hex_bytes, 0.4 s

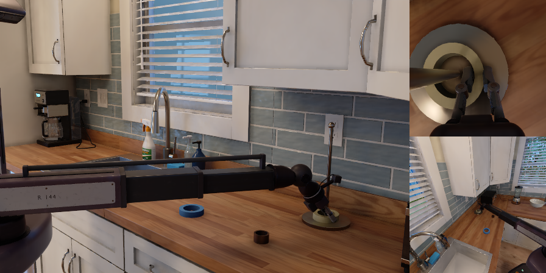R 423 502 1319, 60 78 18, 29 0 -96, 13. Camera 531, 0 17 98, 100 -1 0

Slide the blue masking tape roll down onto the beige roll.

8038007FC8027F6801A95
